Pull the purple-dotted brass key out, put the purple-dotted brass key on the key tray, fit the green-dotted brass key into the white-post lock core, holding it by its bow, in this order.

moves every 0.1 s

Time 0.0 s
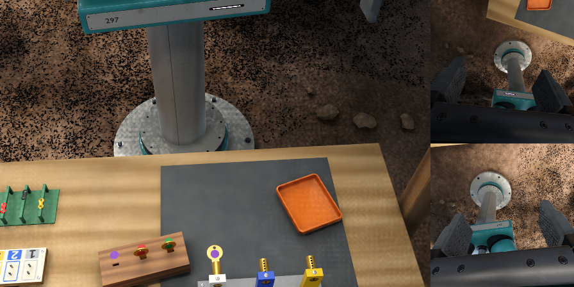C553 R431619408500600501401500483094 L564613394500600499401500483094

L500500500500500500492
L494505494
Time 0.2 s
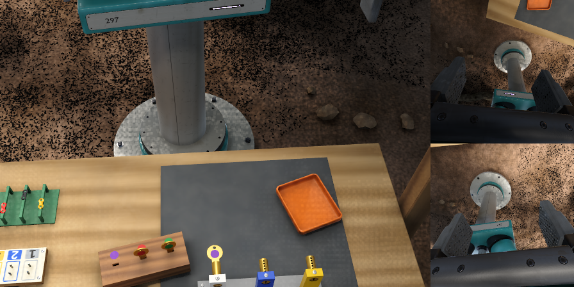C553 R431619408500600501401500483094 L564613394500600499401500483093

L484512485499501500486
L474519476498502500500
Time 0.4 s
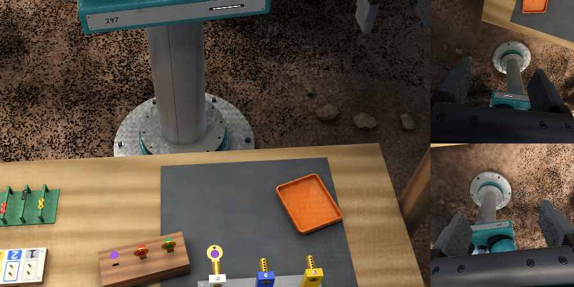C553 R431619408500600501401500483094 L559616390500600498401499484079

L468522470497502499492
L465525467498502499500
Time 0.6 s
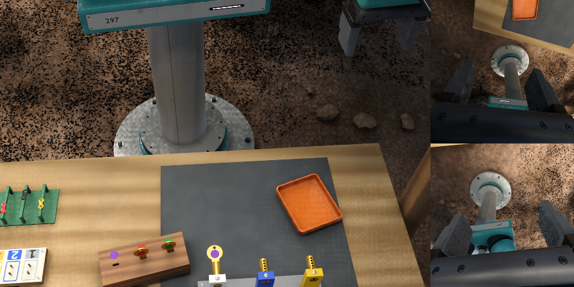C553 R431619408500600501401500483094 L552621383501600497401500486071

L465525467498502500492
L465526467498502500500
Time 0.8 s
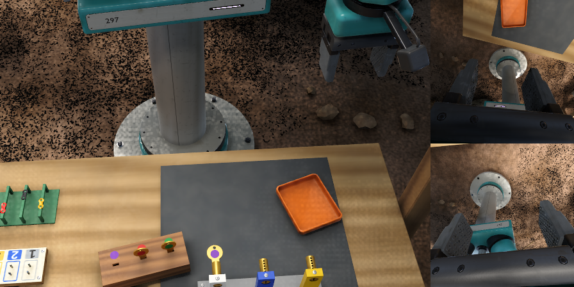C553 R431619408500600501401500483094 L544627376500600495401500487063

L465526468497501500493
L465526468497501500500
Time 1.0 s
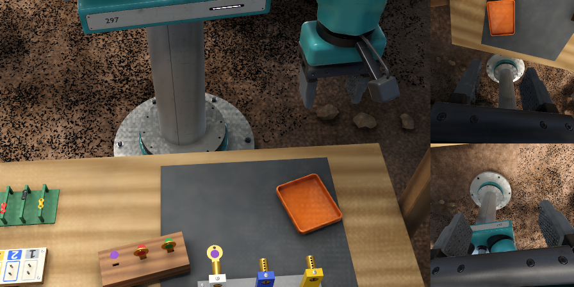C553 R431619408500600501401500483094 L536632369501600494401500488056

L466526468498502500492
L465527468498502500500
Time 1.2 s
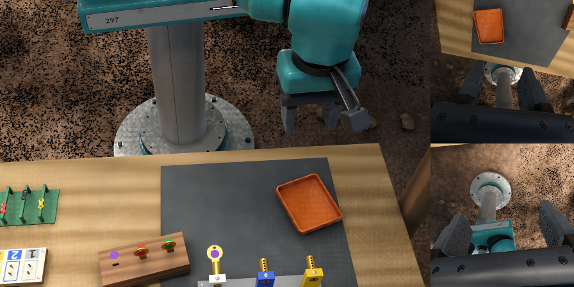C553 R431619408500600501401500483094 L528638362500600493401500490048

L465527468498501500492
L466528468498501500500
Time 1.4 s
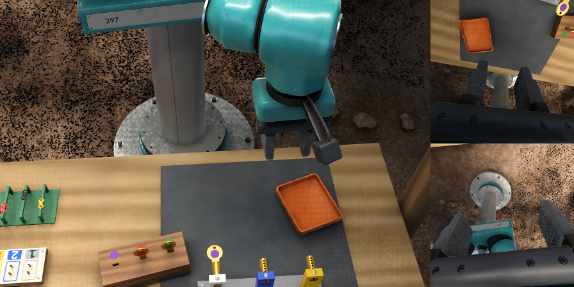C553 R431619408500600501401500483094 L521644355500600491400500490040

L467528468498502500500
L467529468497502499500
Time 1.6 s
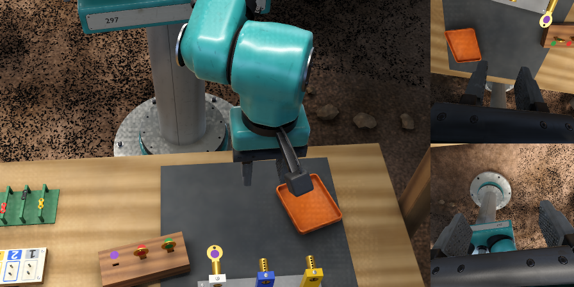C553 R431619408500600501401500483094 L513650348501600490400500492040

L468530469
L469531470498502500500
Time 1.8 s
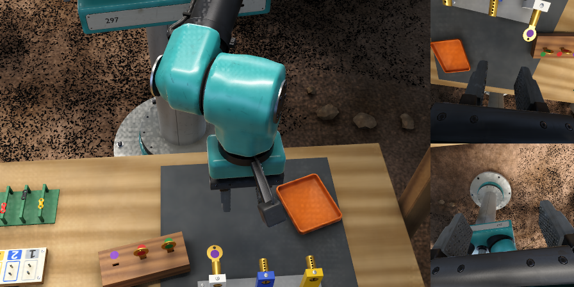C553 R431619408500600500401500483094 L506657341501599489400500493040

L472534471497502500500
L479531477
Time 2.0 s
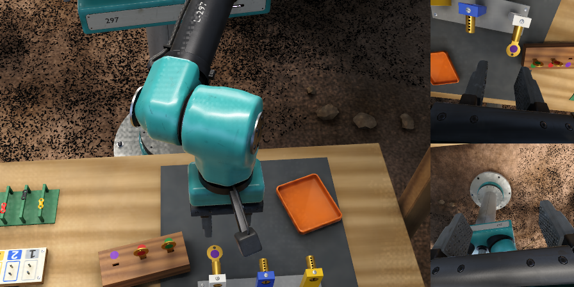C553 R431619408500600500401500483094 L500664336501599487400500494040

L486526484498501500500
L494518492
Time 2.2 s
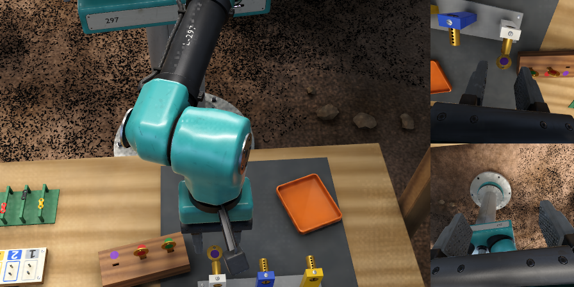C553 R431619408500600501401500483094 L498669333501599486400500495040

L498511496
L500505498
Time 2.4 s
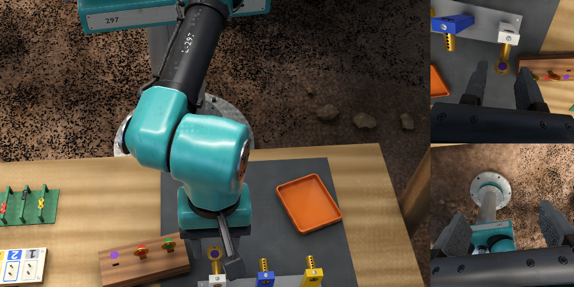C553 R431619408500600501401500483094 L498671332501599486400500495040

L500503500
hold
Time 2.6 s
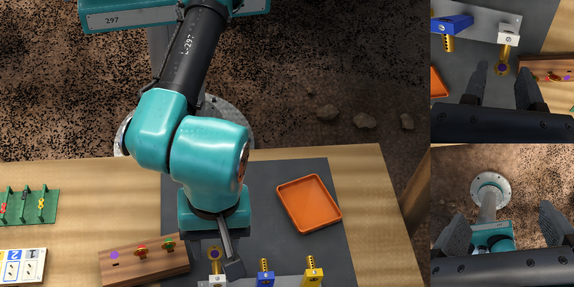C553 R431619408500600501401500483094 L498671332501599486400500495040

hold
hold
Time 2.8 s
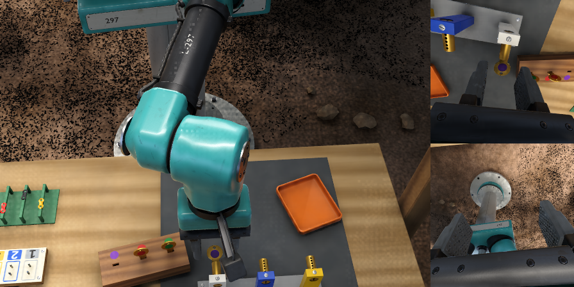C553 R431619408500600501401500483094 L498671332501599486400500495040

L500507499
L500513499
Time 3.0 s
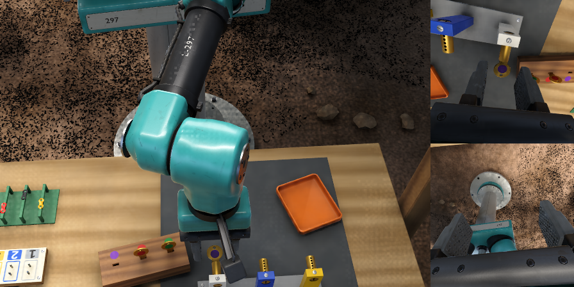C553 R431619408500600501401500483094 L498674332501599486400500495040

L500513499
L501507499
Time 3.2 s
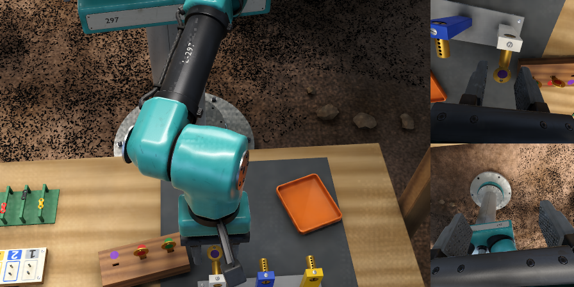C553 R431619408500600501401500483094 L498676332501599486400500495040

hold
L500501500
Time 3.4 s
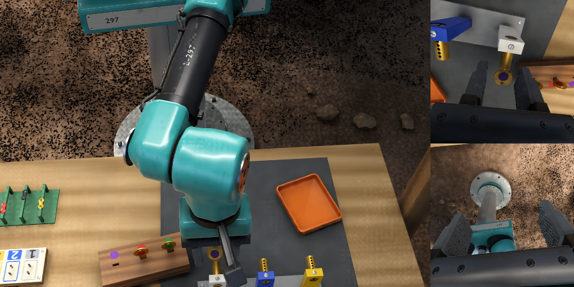C553 R431619408500600501401500483094 L498676332501599486400500495040

L499500500500500500460
hold
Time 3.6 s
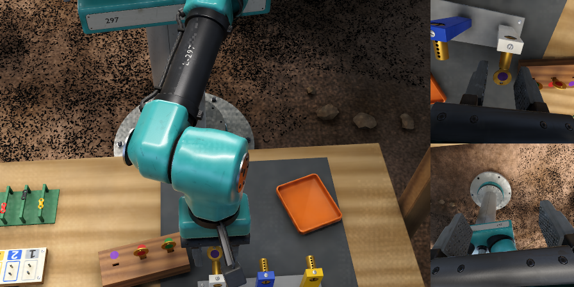C553 R431619408500600501401500483094 L498676332501599486400500495034

hold
hold
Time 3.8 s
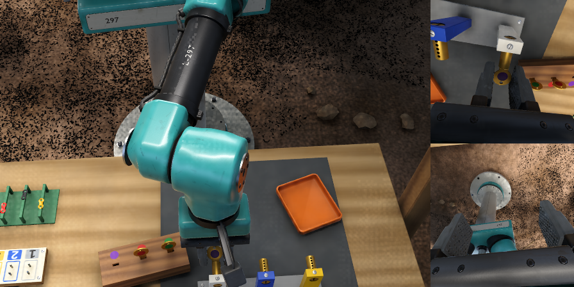C553 R431619408500600501401500483094 L498676332501599486400500495023

hold
hold
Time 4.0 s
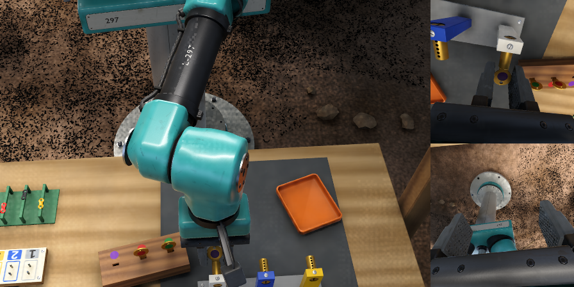C553 R431619408500600501401500483094 L498676332501599486400500495023

L500500501
L500500505
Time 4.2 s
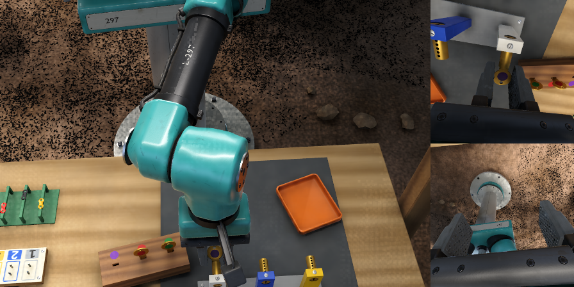C553 R431619408500600501401500483094 L498676332501599485400500495023

L500500511
L499500518
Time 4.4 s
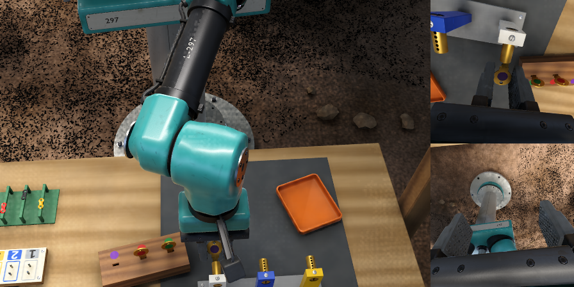C553 R431619408500600501401500483094 L498676335501599485400500495023

L499500523
L503501523501503500500
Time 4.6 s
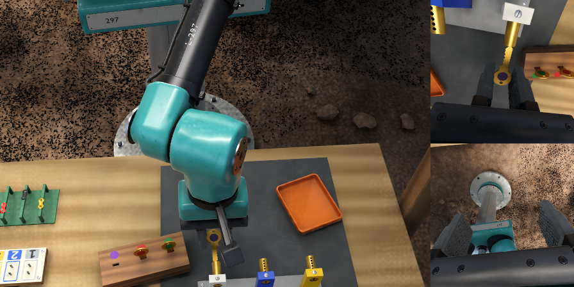C553 R431619408500600501401500483094 L498677340501599485400500495023

L507501520501508500500
L513502517501513500500
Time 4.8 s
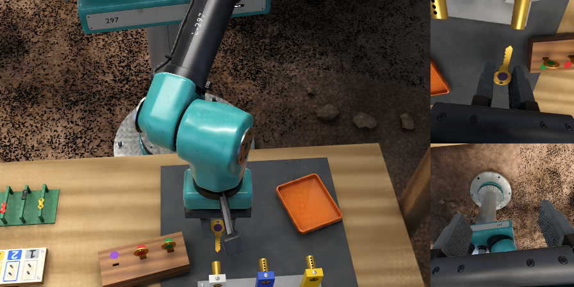C553 R431619408500600501401500483094 L499677343500599486400500500023

L518503515502516500500
L521504514502518499500
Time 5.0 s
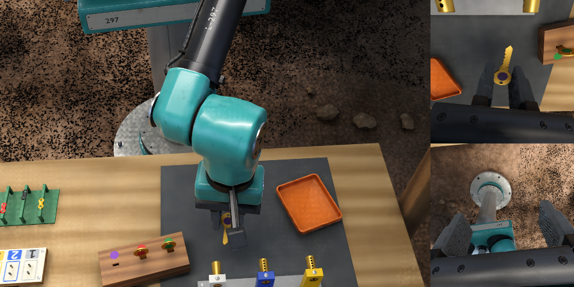C553 R431619408500600501401500483094 L504678347498599487401500516023

L522504514502519499500
L525505514502519499500
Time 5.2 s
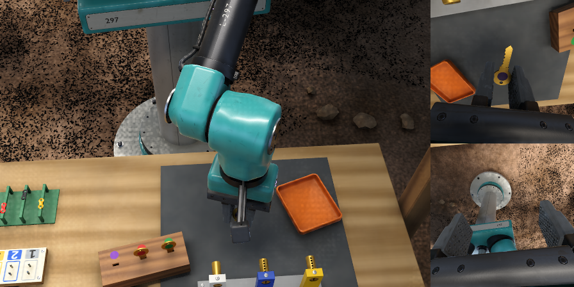C553 R431619408500600501401500483094 L509679350498599489405501530023

L527505515502519499500
L528505515501518499500
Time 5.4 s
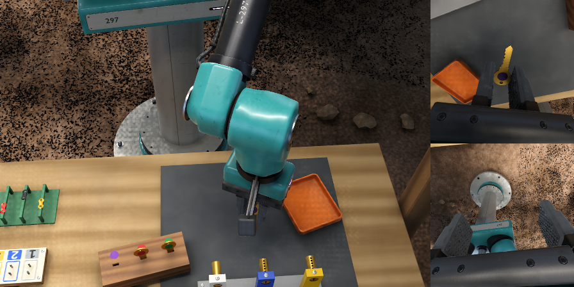C553 R431619408500600501401500483094 L515680353497599490410502543023

L529506515501518499500
L529507515502519499500
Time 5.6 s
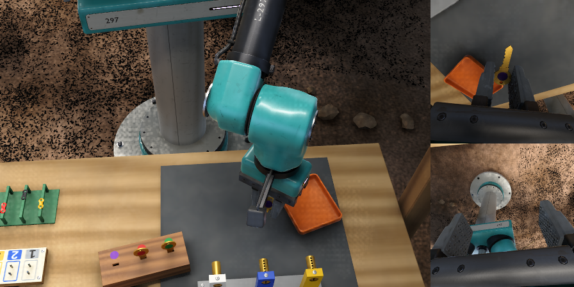C553 R431619408500600501401500483094 L520681356497600491415502553023

L528507515502519499500
L527508514502518499500
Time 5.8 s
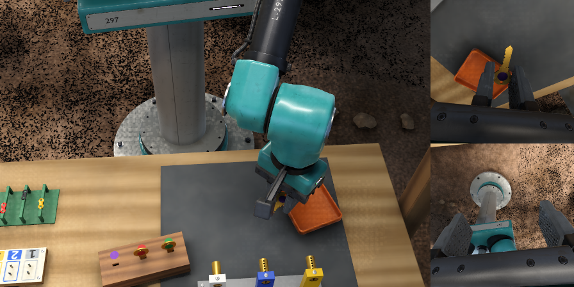C553 R431619408500600501401500483094 L528683360496600493426502567023

L525508513502518499500
L524509512502519499500
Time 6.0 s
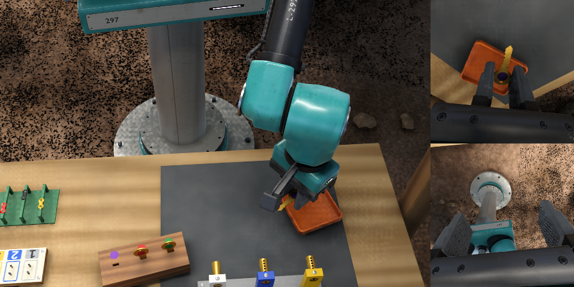C553 R431619408500600501401500483094 L533685362496600495436501577023

L522510511501519499500
L519512509501517499500
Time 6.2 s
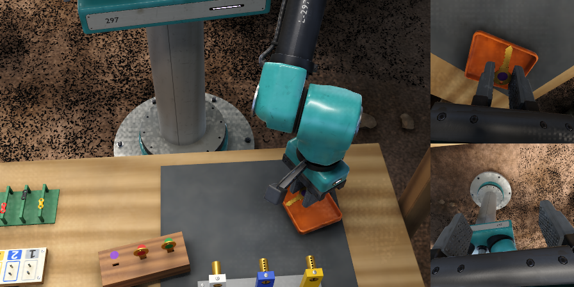C553 R431619408500600501401500483094 L538688365496600496448501585023

L515513508501514500500
L510514505501509500500
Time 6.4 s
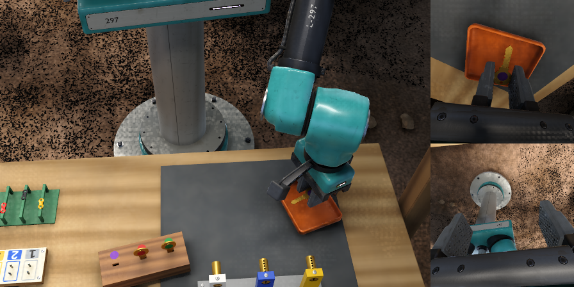C553 R431619408500600501401500483094 L541691366496600498456500590023

L505512502
L501508501
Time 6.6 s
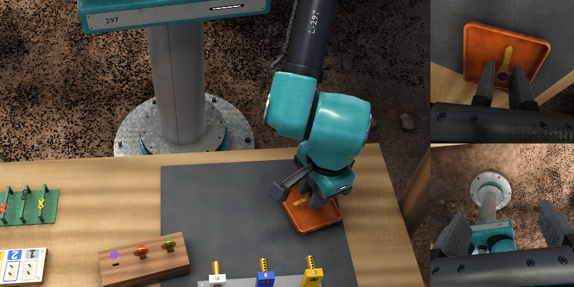C553 R431619408500600501401500483094 L542693366496600498458500591023

hold
hold
hold
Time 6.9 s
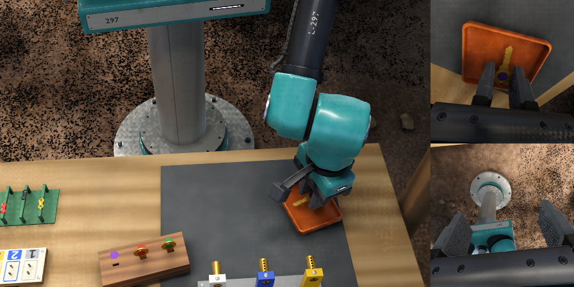C553 R431619408500600501401500483094 L542693366496600498457500591023

L500505499499501500500
L500510499
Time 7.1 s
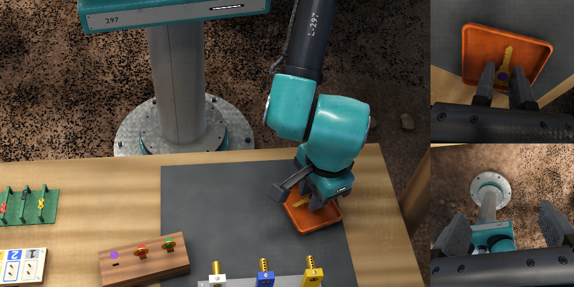C553 R431619408500600501401500483094 L542695366496600497458501591023

L501509499499501499500
L501504499500501499510
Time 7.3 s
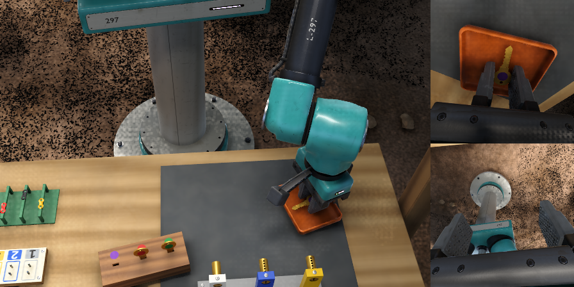C553 R431619408500600501401500483094 L542696366497600497459502591023

L500502500500500500500
hold
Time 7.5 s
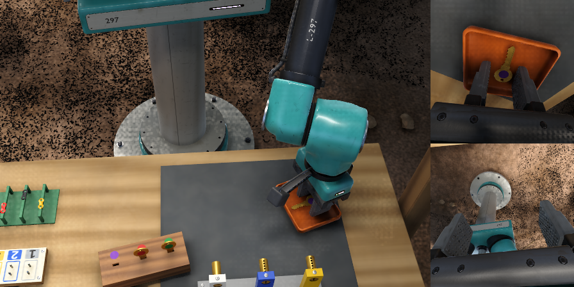C553 R431619408500600501401500483094 L542696366497600497459502591032

hold
L500500500
L499492500
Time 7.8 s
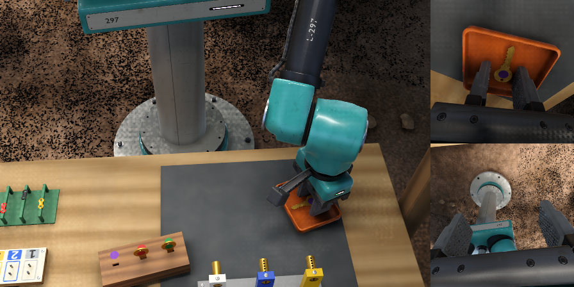C553 R431619408500600501401500483094 L542696366497600497459501591032

L497483499
L486478493499501502500
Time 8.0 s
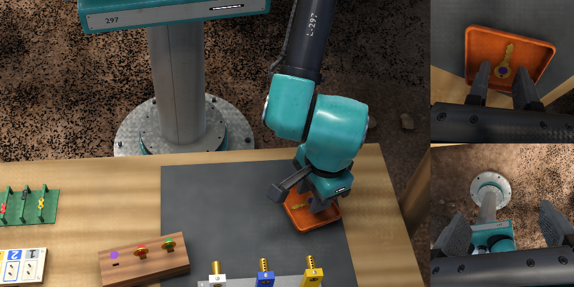C553 R431619408500600501401500483094 L541693366497600497459502591033

L472479487499503503500
L462481483499504503500
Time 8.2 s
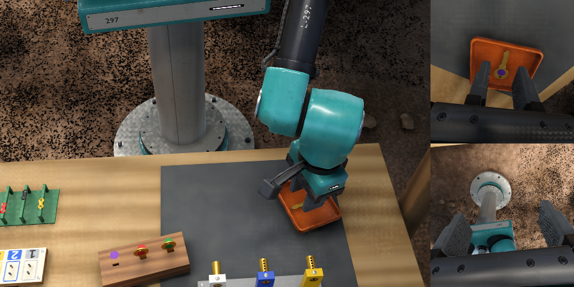C553 R431619408500600501401500483094 L536688363494600496461502592033

L458484481499504503497
L455487481499503504500
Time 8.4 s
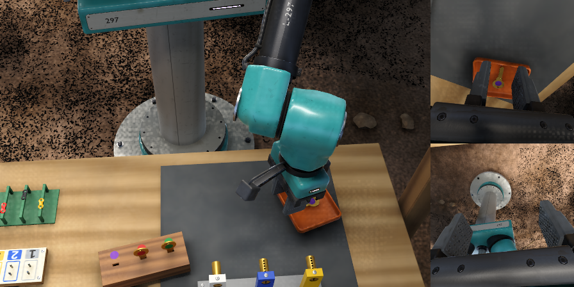C553 R431619408500600501401500483094 L526684359492600496464501593029

L454489480499503504500
L455491480498503503500
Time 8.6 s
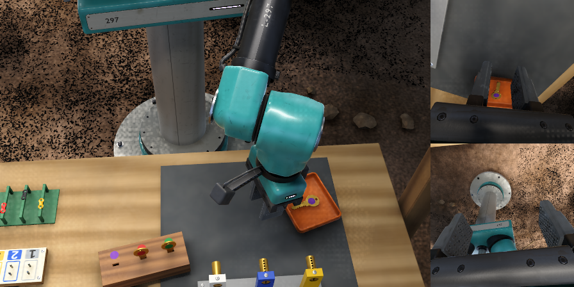C553 R431619408500600501401500483094 L516682355489599495465501594030

L455492480498503503496
L454492480499503503500
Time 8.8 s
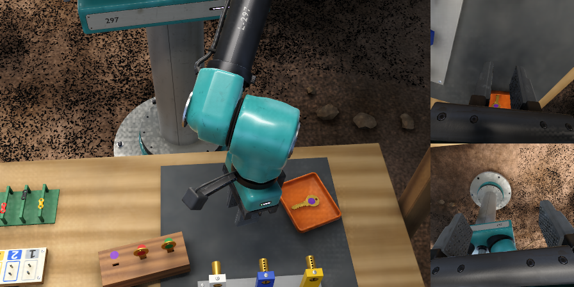C553 R431619408500600501401500483094 L509680352488599494467502594026

L454494479499504504500
L454496479498504504500
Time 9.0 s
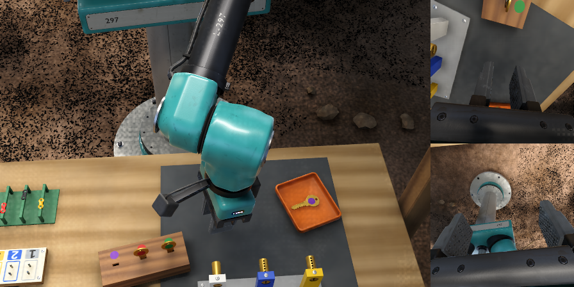C553 R431619408500600501401500483094 L496678347484599494470501596026

L457498481498504504496
L464502485499503503500
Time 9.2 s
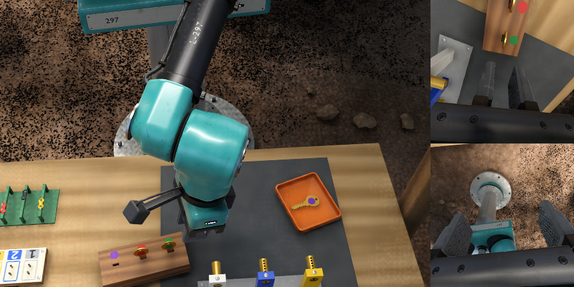C553 R431619408500600501401500483094 L488678343482598493472502596022

L477506489499502502500
L487507494
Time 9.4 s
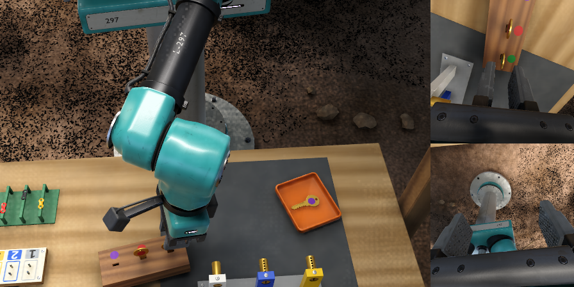C553 R431619408500600501401500483094 L481679340480598493475502597022

L495506498
hold
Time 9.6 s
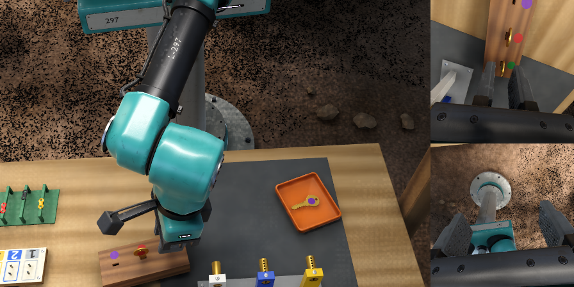C553 R431619408500600501401500483094 L479680340479598493475502597022

L500502500
hold
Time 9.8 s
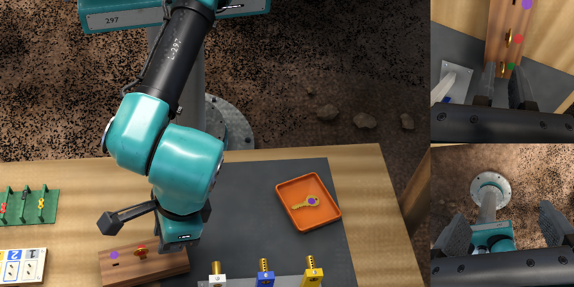C553 R431619408500600501401500483094 L479681340479598493475502597022

hold
hold
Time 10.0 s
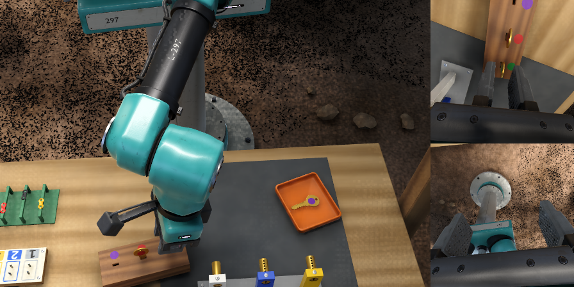C553 R431619408500600501401500483094 L479681340479598493475502597022

L498506500500500499500
L496511500501500498500
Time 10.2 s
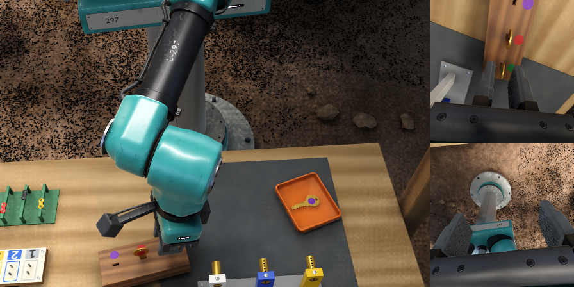C553 R431619408500600501401500483094 L479682340480598493475502597022

L496513500501500498500
L498510499
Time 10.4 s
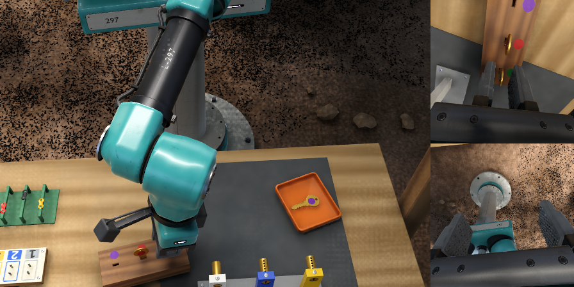C553 R431619408500600501401500483094 L478685340481598494475502597022

L499507499
L499505499
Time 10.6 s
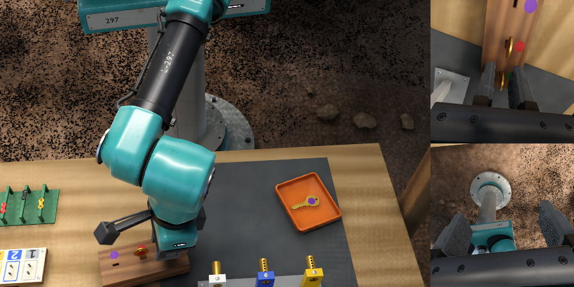C553 R431619408500600501401500483094 L478686339482598494475502597022

L500503500
L500501500
